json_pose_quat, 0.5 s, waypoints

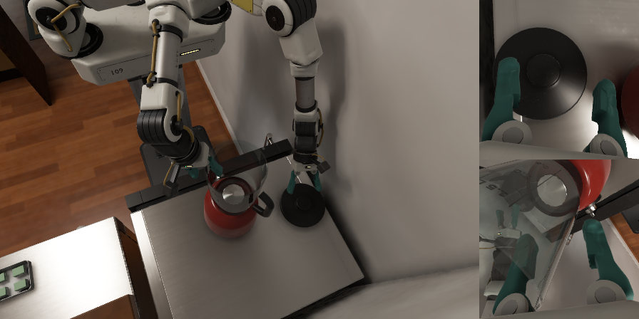R 502 7 314, 17 33 -93, -41 -83 -37, 45. L 575 283 111, 67 -20 -72, -27 -96 2, 72. Camera 784 -62 958, -39 21 -90, 39 92 5
{"right": {"position": [0.502, 0.007, 0.314], "rotation": [0.183, -0.956, 0.223, -0.045], "gripper": 0.045}, "left": {"position": [0.575, 0.283, 0.111], "rotation": [0.059, 0.918, -0.123, 0.371], "gripper": 0.072}}

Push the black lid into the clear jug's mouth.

{"right": {"position": [0.497, -0.015, 0.381], "gripper": 0.049}, "left": {"position": [0.585, 0.291, 0.089], "rotation": [0.039, 0.926, -0.103, 0.362]}}
